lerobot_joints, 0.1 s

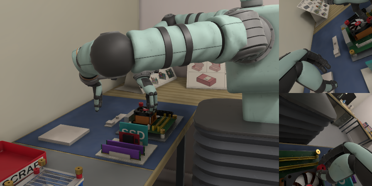R joints 86 46 -92 108 133 -56 -50, 348 -29 91, -1 0 -100, -59 81 0, 9, tips 12 28 104, 20 49 105, 5 50 105. L joints 76 58 -74 101 107 -52 -2, 497 100 130, 0 0 -100, -35 94 0, 28, tips 13 -19 105, 20 -60 106, 6 -59 105. Torso joints 257. Base. Camera 82 979 449, 28 -92 -27, -96 -29 0
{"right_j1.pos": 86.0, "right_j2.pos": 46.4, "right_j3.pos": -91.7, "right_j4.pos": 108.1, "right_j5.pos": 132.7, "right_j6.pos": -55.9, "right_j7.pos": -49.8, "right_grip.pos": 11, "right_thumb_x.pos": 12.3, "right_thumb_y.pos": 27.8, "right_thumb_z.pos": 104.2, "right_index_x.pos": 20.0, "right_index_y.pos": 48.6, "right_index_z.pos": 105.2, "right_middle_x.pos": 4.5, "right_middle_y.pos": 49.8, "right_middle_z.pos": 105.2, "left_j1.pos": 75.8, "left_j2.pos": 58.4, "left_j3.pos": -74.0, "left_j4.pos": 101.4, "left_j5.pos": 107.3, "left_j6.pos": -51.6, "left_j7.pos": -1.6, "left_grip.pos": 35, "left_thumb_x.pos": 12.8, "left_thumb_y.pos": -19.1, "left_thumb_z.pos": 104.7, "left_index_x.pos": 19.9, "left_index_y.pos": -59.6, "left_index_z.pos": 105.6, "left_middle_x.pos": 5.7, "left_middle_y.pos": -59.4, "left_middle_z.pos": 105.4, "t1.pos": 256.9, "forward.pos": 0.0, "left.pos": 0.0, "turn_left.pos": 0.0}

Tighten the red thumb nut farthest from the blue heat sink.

{"right_j1.pos": 86.6, "right_j2.pos": 48.3, "right_j3.pos": -93.2, "right_j4.pos": 110.9, "right_j5.pos": 127.6, "right_j6.pos": -49.4, "right_j7.pos": -43.2, "right_grip.pos": 0, "right_thumb_x.pos": 14.9, "right_thumb_y.pos": 45.2, "right_thumb_z.pos": 97.7, "right_index_x.pos": 18.7, "right_index_y.pos": 40.8, "right_index_z.pos": 102.3, "right_middle_x.pos": 4.3, "right_middle_y.pos": 42.1, "right_middle_z.pos": 101.4, "left_j1.pos": 75.7, "left_j2.pos": 58.4, "left_j3.pos": -74.0, "left_j4.pos": 101.3, "left_j5.pos": 107.3, "left_j6.pos": -51.6, "left_j7.pos": -1.7, "left_grip.pos": 35, "left_thumb_x.pos": 13.1, "left_thumb_y.pos": -18.4, "left_thumb_z.pos": 105.0, "left_index_x.pos": 19.6, "left_index_y.pos": -60.0, "left_index_z.pos": 105.9, "left_middle_x.pos": 5.6, "left_middle_y.pos": -59.5, "left_middle_z.pos": 105.3, "t1.pos": 257.0, "forward.pos": -0.1, "left.pos": 0.1, "turn_left.pos": 0.0}
